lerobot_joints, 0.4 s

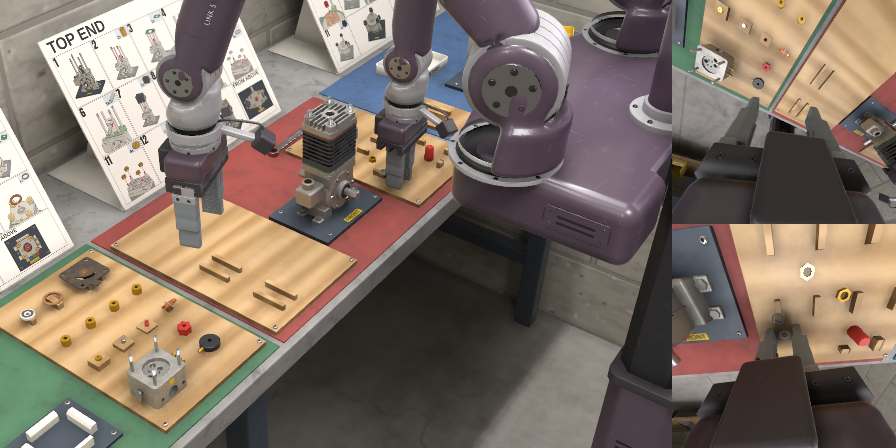R joints -10 48 48 80 0 4 5, 384 -131 883, 0 0 -100, 9 -100 0, 24. L joints 20 35 26 97 0 22 1, 422 317 1034, 0 0 -100, 34 -94 0, 68. Torso joints 897. Base. Camera -291 1036 1771, 46 -66 -59, -82 -58 2
{"right_j1.pos": -10.1, "right_j2.pos": 48.2, "right_j3.pos": 47.9, "right_j4.pos": 79.9, "right_j5.pos": 0.5, "right_j6.pos": 3.5, "right_j7.pos": 4.6, "right_grip.pos": 26, "left_j1.pos": 19.6, "left_j2.pos": 35.0, "left_j3.pos": 26.2, "left_j4.pos": 96.6, "left_j5.pos": 0.0, "left_j6.pos": 21.9, "left_j7.pos": 0.6, "left_grip.pos": 72, "t1.pos": 897.3, "forward.pos": 0.0, "left.pos": 0.0, "turn_left.pos": 0.0}

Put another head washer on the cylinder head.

{"right_j1.pos": -10.0, "right_j2.pos": 48.4, "right_j3.pos": 47.9, "right_j4.pos": 79.8, "right_j5.pos": 0.3, "right_j6.pos": 3.6, "right_j7.pos": 4.7, "right_grip.pos": 9, "left_j1.pos": 19.6, "left_j2.pos": 35.0, "left_j3.pos": 26.2, "left_j4.pos": 96.6, "left_j5.pos": 0.0, "left_j6.pos": 21.9, "left_j7.pos": 0.6, "left_grip.pos": 72, "t1.pos": 897.2, "forward.pos": -0.1, "left.pos": 0.1, "turn_left.pos": 0.0}
